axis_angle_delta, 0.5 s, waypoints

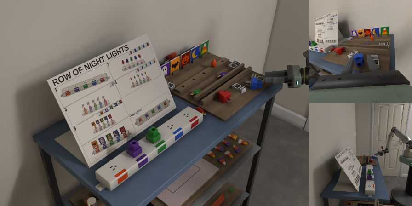R 429 -257 923, 98 5 -21, 2 -99 -11, 40. Base. Camera 493 1015 1703, 24 -76 -61, -95 -30 0

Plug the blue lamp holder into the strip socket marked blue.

position: -0.6 0.8 -0.3; rotation: -0.60 -0.76 0.24 9.6
